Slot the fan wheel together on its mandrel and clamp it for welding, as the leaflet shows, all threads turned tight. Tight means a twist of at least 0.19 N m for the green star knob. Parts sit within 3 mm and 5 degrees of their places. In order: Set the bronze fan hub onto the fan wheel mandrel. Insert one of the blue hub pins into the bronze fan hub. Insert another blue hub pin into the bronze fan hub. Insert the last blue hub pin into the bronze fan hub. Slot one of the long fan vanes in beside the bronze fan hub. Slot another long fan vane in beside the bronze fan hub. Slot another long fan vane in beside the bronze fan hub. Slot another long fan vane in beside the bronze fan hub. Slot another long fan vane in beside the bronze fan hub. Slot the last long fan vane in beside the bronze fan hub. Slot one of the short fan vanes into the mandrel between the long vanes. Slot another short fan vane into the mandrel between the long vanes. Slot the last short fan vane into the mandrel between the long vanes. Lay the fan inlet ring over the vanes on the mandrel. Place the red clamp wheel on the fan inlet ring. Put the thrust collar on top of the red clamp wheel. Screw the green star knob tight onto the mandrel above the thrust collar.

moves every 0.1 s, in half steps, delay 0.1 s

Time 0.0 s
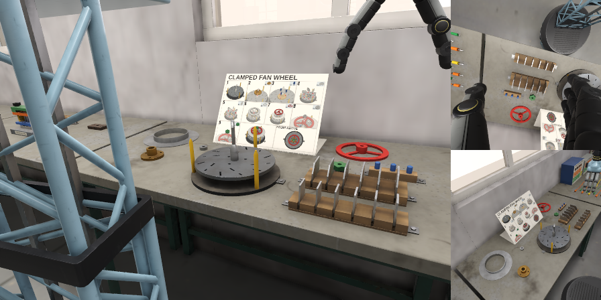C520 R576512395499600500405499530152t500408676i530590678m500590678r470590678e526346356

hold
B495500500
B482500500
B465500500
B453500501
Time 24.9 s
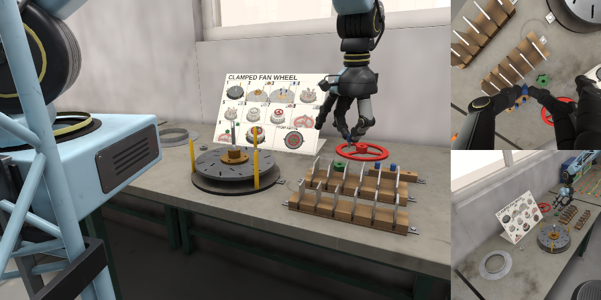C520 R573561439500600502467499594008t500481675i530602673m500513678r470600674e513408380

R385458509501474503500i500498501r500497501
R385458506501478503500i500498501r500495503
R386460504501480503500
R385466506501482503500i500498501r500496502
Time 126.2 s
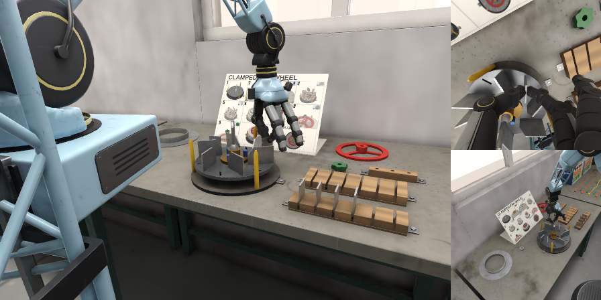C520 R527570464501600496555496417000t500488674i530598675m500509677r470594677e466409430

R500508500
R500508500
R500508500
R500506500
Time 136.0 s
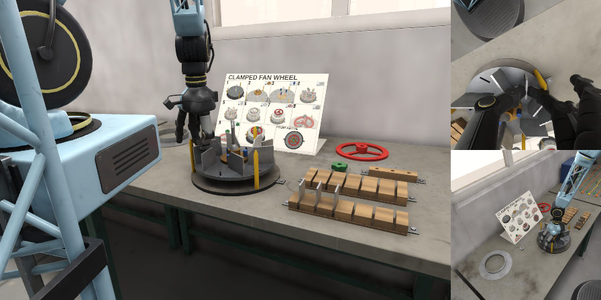C520 R476572459498600502446497584000t500489675i530594676m500510677r470595676e472397410

hold
hold
R500502500
hold
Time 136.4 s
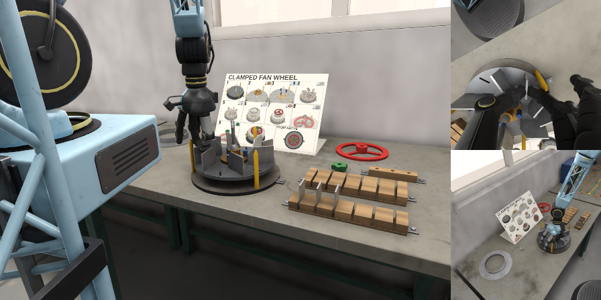C520 R476572459498600502446497584000t500489675i530594676m500510677r470595676e473397410

Rt500514494m500477489r500499501
Rt500505498m500492497r500500501
Rt500499500m500500501r500500499
Rm500501500r500500499
Rt500499500
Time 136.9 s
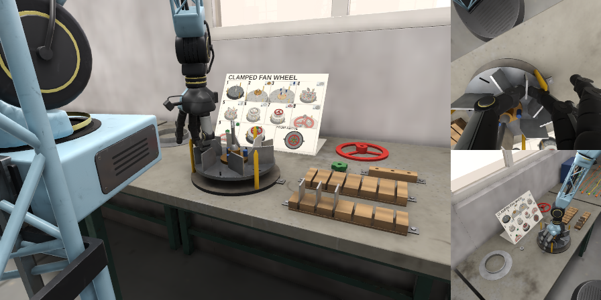C520 R476572459498600502446497584001t500488675i530594676m500512678r470594676e473397410

Rt500499500m500500499r500501500
Rt500497499i500502499m500502499r500502499
Rt500494500i500511494m500505500r500510496
Rt500493500i500517491m500506500r500515492
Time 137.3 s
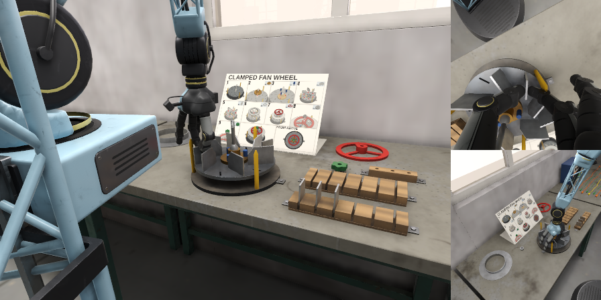C520 R476573459498600502446497584005t500485675i530597675m500514677r470597674e473397410

Rt500495501i500522487m500503501r500521488
R500496500i500518489r500516489
R500486500i500514490r500513491
R501472498r500509493
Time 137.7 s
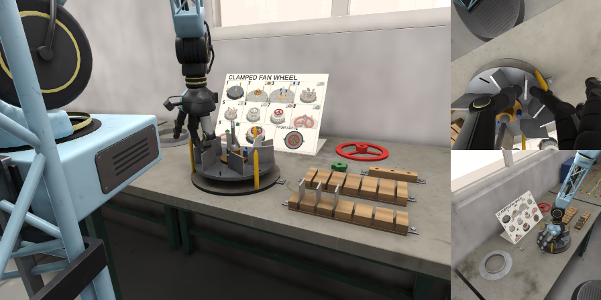C520 R476572459498600502446497584013t500480676i530620661m500517678r470618662e472397409

R509462489500508500500i500504496
R521458480500522500500
R546454462500548500500r500501499
R568452445500572500500
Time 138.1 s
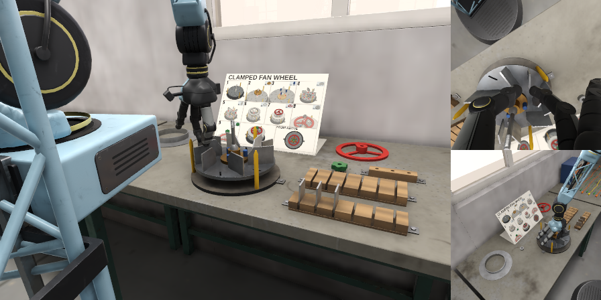C520 R481563455499600503461497592013t500480676i530621661m500517678r470624657e470391400

R585454436499590502500i500503497
R593464437499598502500i500503497
R601484439497600501500r500502498
R605502437498600499500i500503497
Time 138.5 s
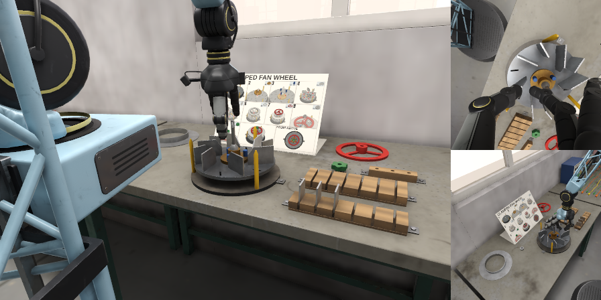C520 R499556442500600503527497596013t500480676i530619662m500517678r470623659e469387390

R606518431498596499500i500503497
R604528427498592499500i500503497
R603534424497588501500i500503497
R602538423497586501500
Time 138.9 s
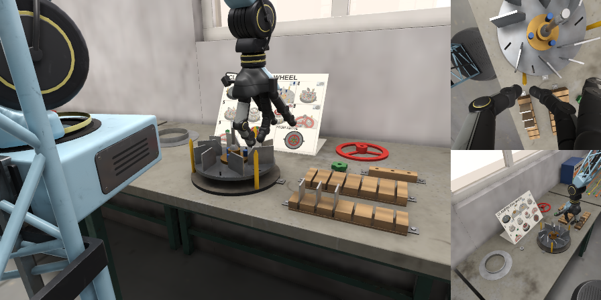C520 R520561427500600502581499559013t500480676i530617664m500517678r470623659e476390392

R600538422498586499500
R598536421498588499500
R598534421498588499500i500506495
R598534421500588500500
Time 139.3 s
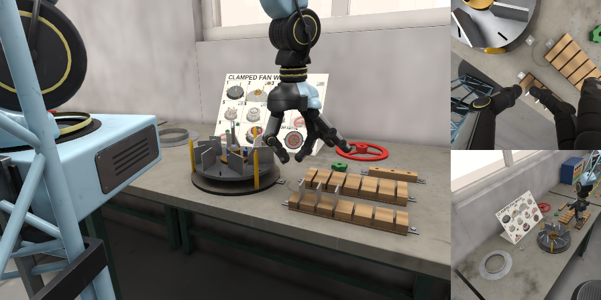C520 R541568411500600500600500500013t500480676i530616665m500517678r470623659e489396394

R589532429500578500500
R575532440500566500500i500505496
R549534461498542499500i500505496
R527536479499522497500i500505496
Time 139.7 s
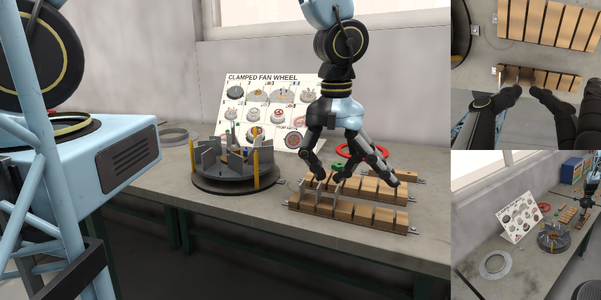C520 R556575399499600500589501455013t500480676i530620661m500517678r470623659e500404395

R509534493499508497500i500504496
R501528498
R497518501
hold
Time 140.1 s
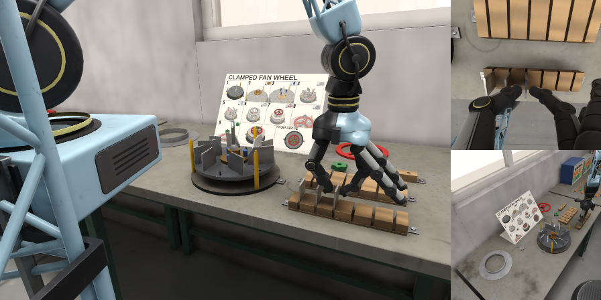C520 R557581398500600500587500451013t500480676i530624657m500517678r470623659e505408396

hold
hold
Rt500502500m500498500r500502498
Rt500505500m500494500
hold
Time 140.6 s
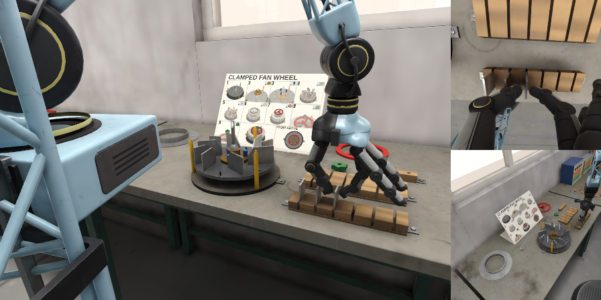C520 R557581398500600500587500451010t500482676i530624657m500515678r470622659e505408396

Rt500505500m500494500
Rt500505500m500494500
Rt500505500
Rt500503499m500493497r500502498
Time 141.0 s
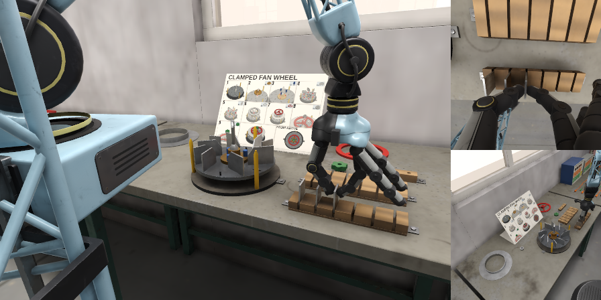C520 R557581398500600500587499452001t500486676i530624657m500510679r470622659e505408396

Rt500510495i500495505m500482491r500499500
Rt500517491i500493506m500471483r500496504
Rt500520490i500493506m500470482r500493506
R500498500t500520490i500492506m500469482r500493505
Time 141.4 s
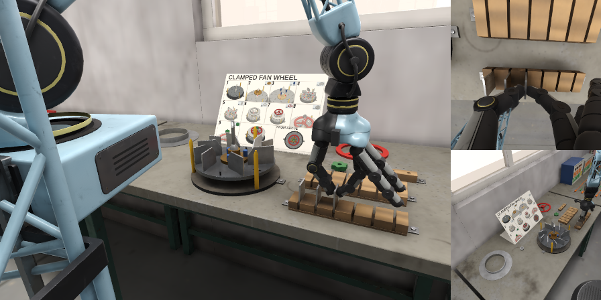C520 R557581398500600500587499452000t500488675i530619662m500509678r470617664e505408396

R500486500i500492506r500493505
R499470502i500492506r500493505
R496448507i500492505r500493505
R488428516i500492505r500494504
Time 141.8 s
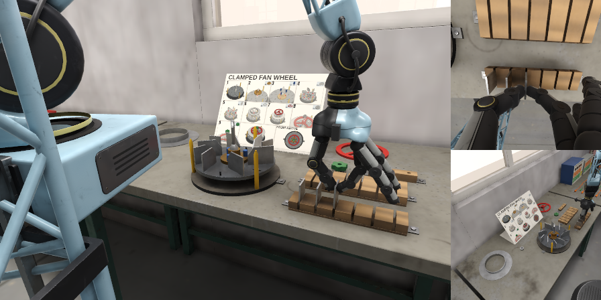C520 R557575399501600500587499451000t500488675i530610669m500508678r470609670e500404396

R471416541i500492505r500498501
R456414567i500492505r500501499
R441428588500496500500r500500499
R432448599499492502500i500497502r500497502e423470517
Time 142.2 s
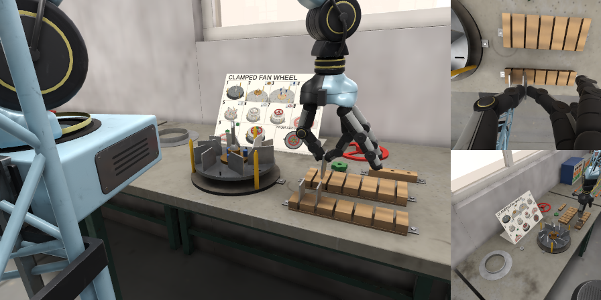C520 R549559411501600500588499452000t500488675i530601674m500509678r470607671e483395397

R428466606499488502500r500495503
R427476610500488500500r500494503
R425480611500486500500i500501499r500498501
R426482609500484500500r500498501
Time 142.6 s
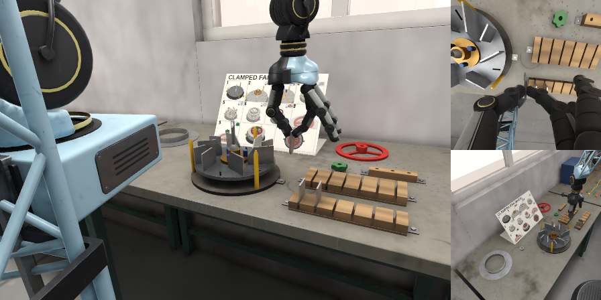C520 R534553432501600499592499460000t500488675i530600675m500509678r470600674e469392402

R427484610500482500500r500497501
R429486611500482500500i500498500r500497501
R432494613500480500500
R437504614500478500500i500496501r500497501
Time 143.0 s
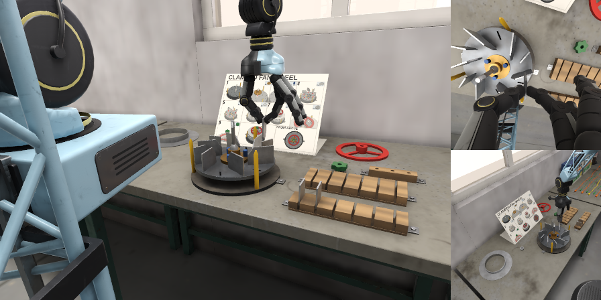C520 R520550455502600499596498472000t500488675i530599674m500509678r470598675e460392409

R448526615500472500500i500496502r500496501
R460546611501468498500
R480566595501464498500
R495574574501464498500
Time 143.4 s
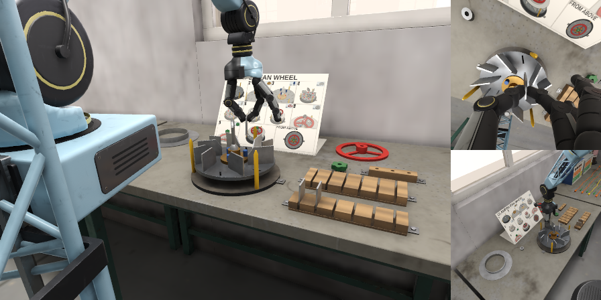C520 R511558477503600499600497493000t500488675i530595676m500509678r470594676e458401422

R505564543503476499500
R506546517503488499500
R505522503
hold
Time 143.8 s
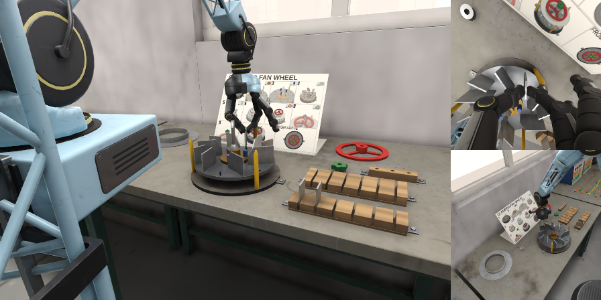C520 R512568483504600499600496506000t500488675i530595676m500509678r470594676e462408430

hold
hold
hold
hold
R500502500
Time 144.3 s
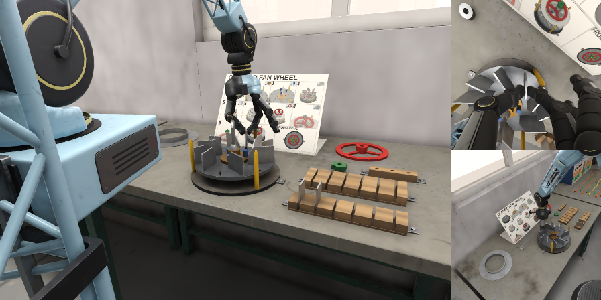C520 R512568483504600500600496505000t500488675i530595676m500509678r470594676e463408429

hold
R502504501
R503506499
R501506498
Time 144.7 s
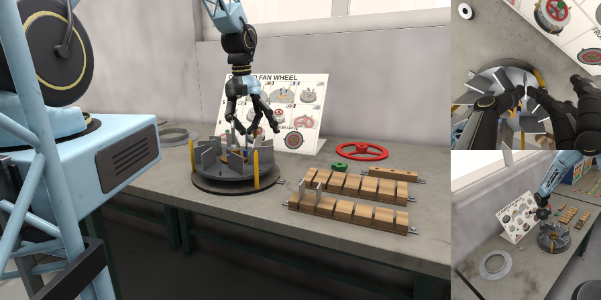C520 R512569483504600500600496505000t500488675i530595676m500509678r470594676e463408430

R498506499
R498506499
R500508500
R500508500
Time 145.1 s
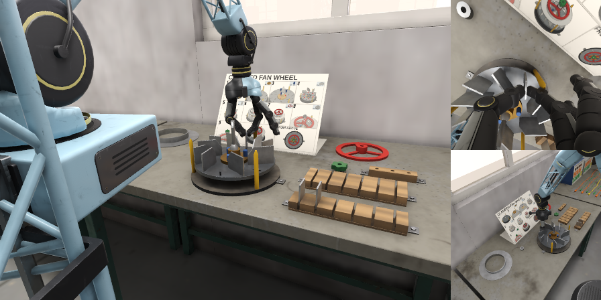C520 R512571483504600500600496505000t500488675i530595676m500509678r470594676e463409431

R500508500
R500506500
R500504500
R500502500
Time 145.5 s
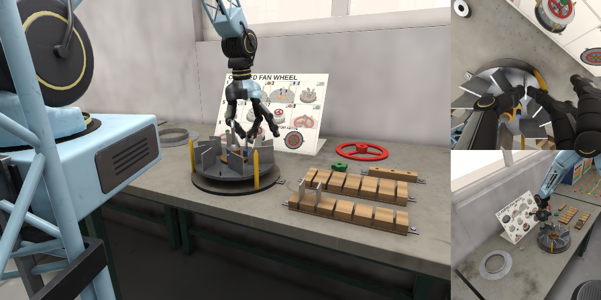C520 R512572483504600500600496505000t500488675i530595676m500509678r470594676e464410431

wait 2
Rt500514494m500476488
Rt500505498m500492497
Rt500499500m500501500
hold
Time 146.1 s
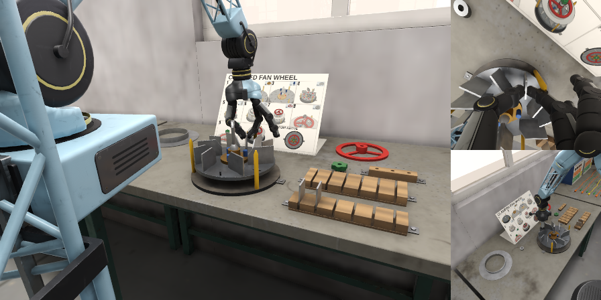C520 R512572483504600500600496505000t500487675i530595676m500510678r470594676e464410431

Rt500499500
Rt500499500m500500499
Rt500497500i500502499m500502500r500502499
Rt500494500i500511494m500507500r500512495
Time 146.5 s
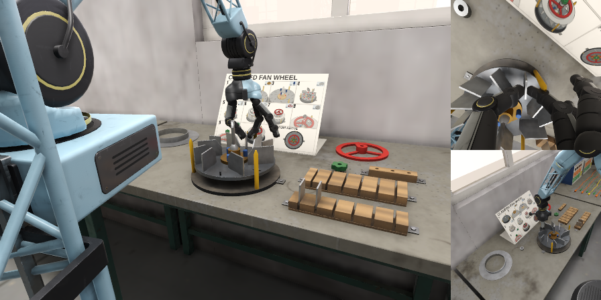C520 R512572483504600500600496505003t500485676i530595676m500511678r470594676e464410431

Rt500493500i500519490m500508500r500520489
Rt500496500i500520488m500505500r500517490
R500498500t500499500i500516489r500516489
R500486500i500507494m500499500r500512491
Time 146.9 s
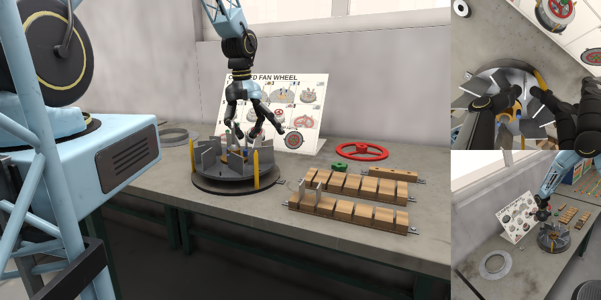C520 R512572483504600500600496505015t500480676i530614666m500518678r470613665e464410431

R501474498i500506495r500509493
R506466490500502500500r500507495
R514468476499504502500
R530472450499510502500i500506495
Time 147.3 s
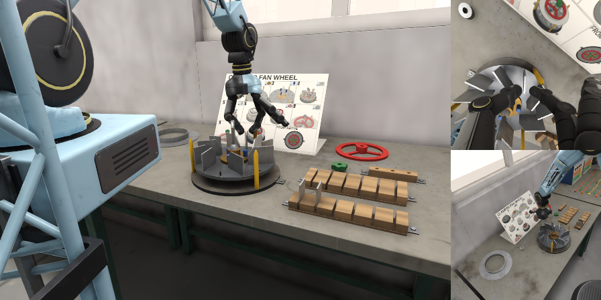C520 R513566481503600500600497504013t500480676i530616664m500517678r470624657e463406428

R544476422499518502500
R553482399501524503500
R557488389501526503500i500505496
R554498386499526502500i500505496
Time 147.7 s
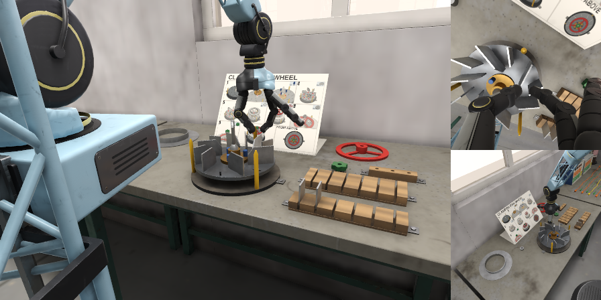C520 R523562463502600500599498489013t500480676i530619662m500517678r470625657e468401418

R552506385500524500500i500505496
R551512384500522500500i500503497
R552516382499520502500
R549524383499522502500
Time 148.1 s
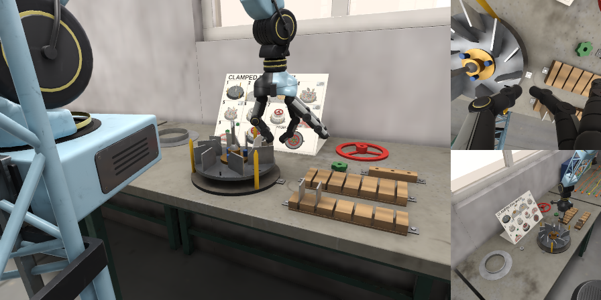C520 R533564439501600500596499473013t500480676i530624658m500517678r470625657e477398409

R549530387499522502500
R547532386500522500500
R549530387500520500500
R543528397500518500500
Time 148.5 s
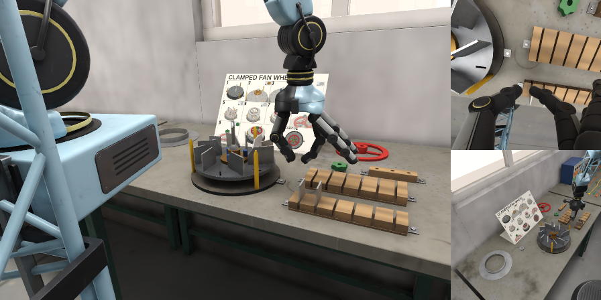C520 R543571416500600500591500459013t500480676i530624657m500517678r470625657e489400401

R536526417499514502500
R522530448500510500500
R512532472
R503532490498502499500
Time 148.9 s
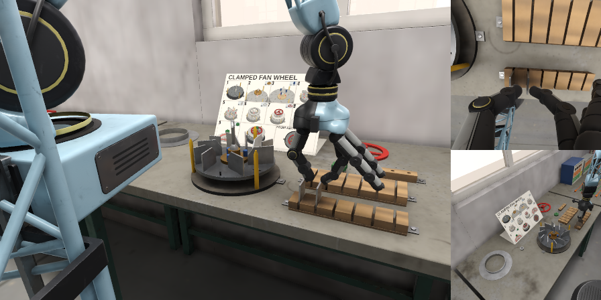C520 R548577403500600501588501452013t500480676i530624657m500517678r470625657e499403396

R499528497
R499516502
R500506500
hold
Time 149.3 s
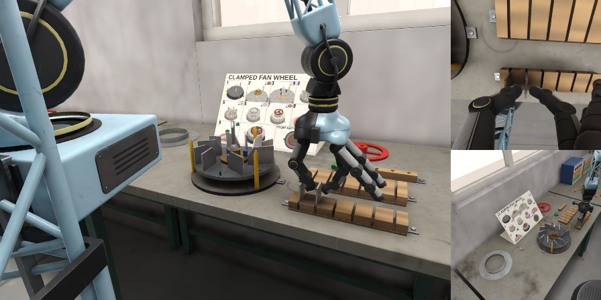C520 R549581403500600500588500452013t500480676i530624657m500517678r470625657e501406397

hold
Rt500501500m500498500
Rt500504500m500495500
hold
Rt500504500m500495500
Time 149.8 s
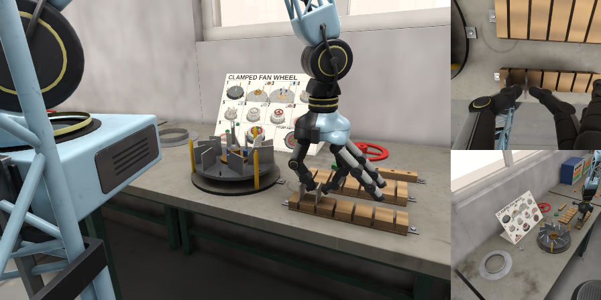C520 R549581403500600500588500452009t500482676i530624657m500514678r470625657e501406397

Rt500504500m500495500
Rt500504500m500495500
Rt500504500m500495500
Rt500503499i500499501m500494497
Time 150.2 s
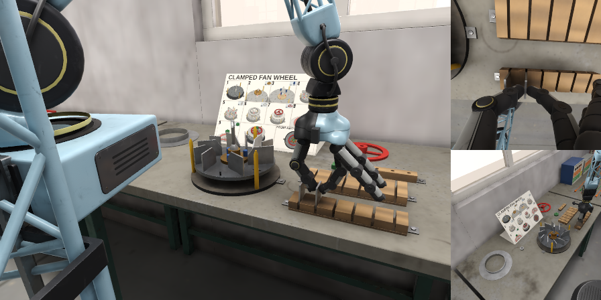C520 R549581403500600500588500452001t500486676i530624657m500510679r470625657e501406397

Rt500510495i500494505m500482491r500496504
Rt500517491i500493506m500472484r500493506
R498498499t500519490i500492506m500470482r500493506
R498488499t500519491i500492506m500470483r500492506
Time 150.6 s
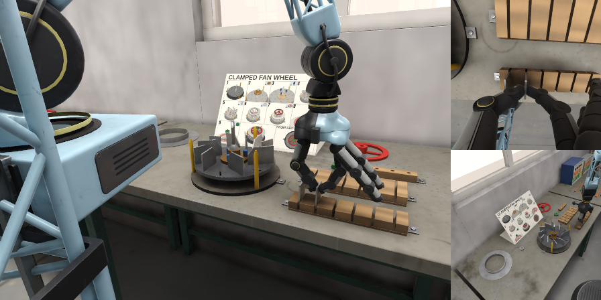C520 R549581403500600500588500452000t500487675i530618662m500508678r470619662e501406397

R499476502i500492506r500492506
R498460503i500492505r500492506
R496444507500504500500i500492505r500492505
R486426520500518500500i500492505r500492505
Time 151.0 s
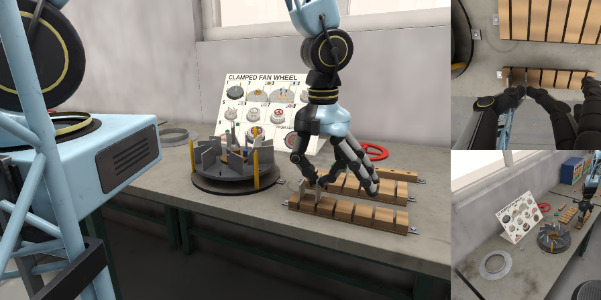C520 R548573404500600500587500451000t500488675i530608669m500508677r470610668e495401396

R478418533500534500500i500492505r500493504
R467432548500548500500i500492505r500492504
R463454555500558500500i500492504
R458478559498564499500r500494503
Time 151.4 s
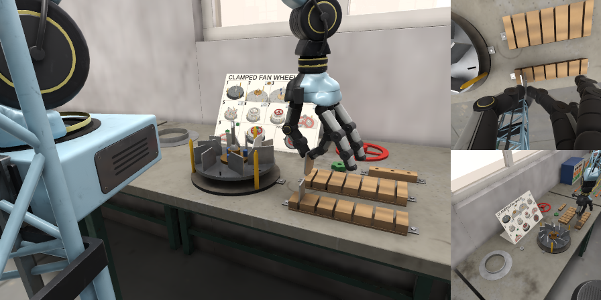C520 R542560412501600500568500426000t500488675i530600674m500508677r470601673e478394400

R452492560497568501500r500494503
R448502560497572501500i500497501e446508552
R451504562500574500500e446512552
R450506564500574500500e441516556
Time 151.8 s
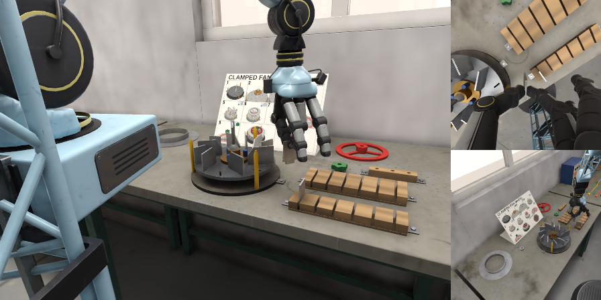C520 R533559424500600498524498403000t500488675i530595676m500508677r470596676e466395411

R447508566497576501500e436520560
R442510566497578501500e435522559
R439522555499570502500
R441534540500556500500
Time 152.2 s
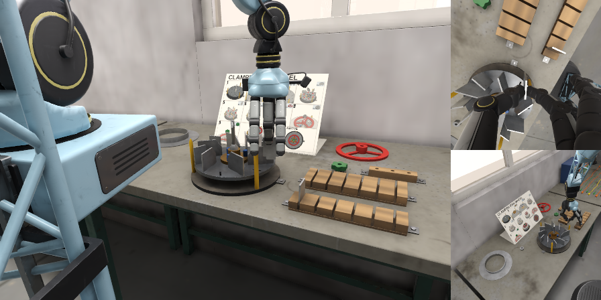C520 R521561437499600497471497404000t500488675i530595676m500508677r470595676e454400423

R456540523500536500500
R478532510500518500500
R493520500
R498508499
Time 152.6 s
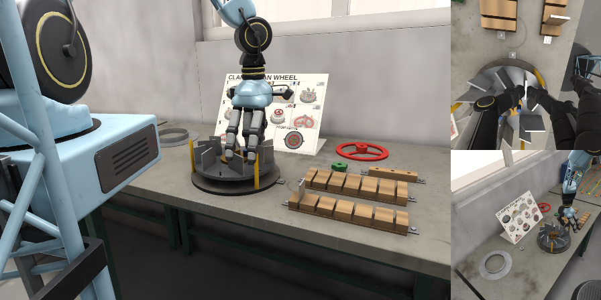C520 R515568440499600497455496411000t500488675i530595676m500508677r470595676e451404428

hold
hold
R501502498
R499504497
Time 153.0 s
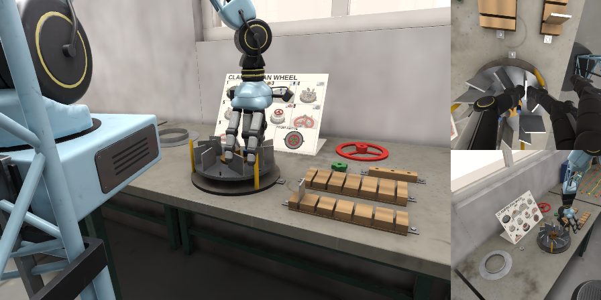C520 R515568440499600497455497411000t500488675i530595676m500508677r470595676e451404428

R498506499
R500506500
R500506500
R500506500
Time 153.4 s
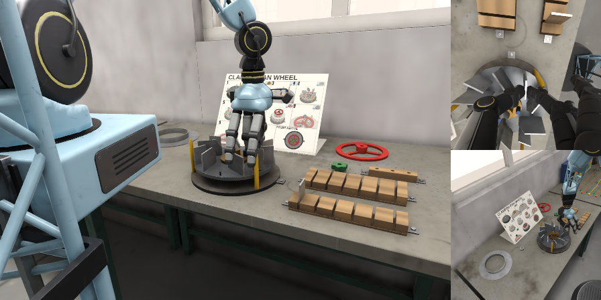C520 R515570440498600497455496411000t500488675i530595676m500508677r470595676e452404429

R500506500
R500508500
R500508500
R500508500
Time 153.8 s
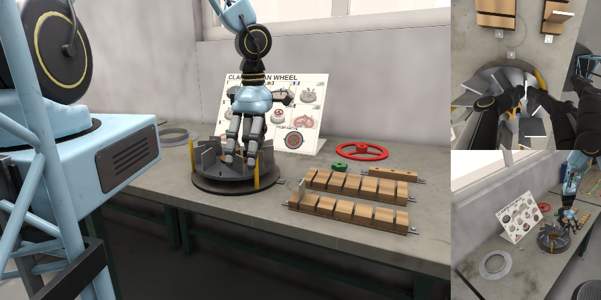C520 R515571440498600497455496411000t500488675i530595676m500508677r470595676e453405430

R500506500
R500504500
hold
hold
Rt500514494m500477488
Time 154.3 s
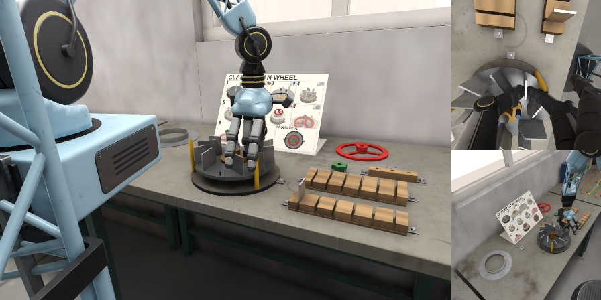C520 R515572440499600497455496411000t500488675i530595676m500508677r470595676e454406430

Rt500505498m500492497
Rt500499500m500500501
Rm500501500
Rt500499500
Rt500499500m500500499
Rt500497500m500502499
Rt500494500i500510495m500506499r500510495
Rt500493500i500519489m500508499r500517491
